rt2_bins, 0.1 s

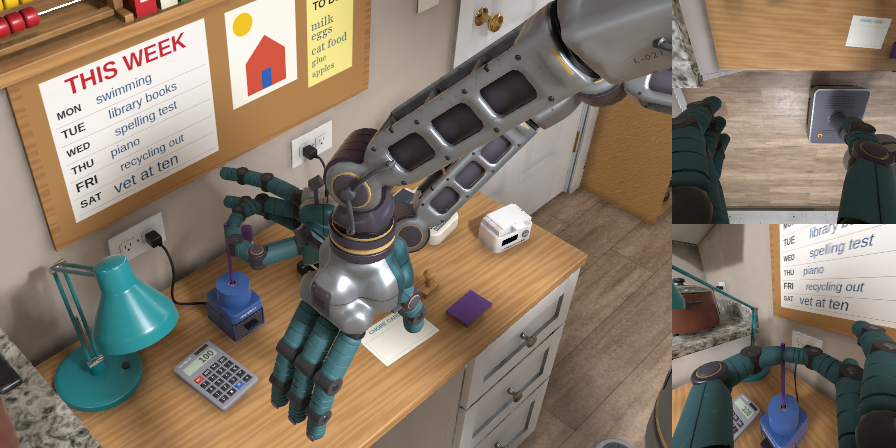R 911 438 261, 69 72 -1, 72 -69 0, 0, tips 0 -16 209, 37 124 232, 0 10 211, -37 124 232. L 447 551 373, 0 0 -100, 0 -100 0, 202, tips 0 120 232, 37 -117 234, 0 -117 234, -37 -117 234. Camera -70 1097 1298, 54 -52 -66, -69 -72 0

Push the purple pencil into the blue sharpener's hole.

0 128 128 126 128 128 128 255 128 128 128 128 128 128 128 128 128 128 128 128 128 128 128 128 128 128 0 128 128 128 128 128 128 128 128 128 128 128 128
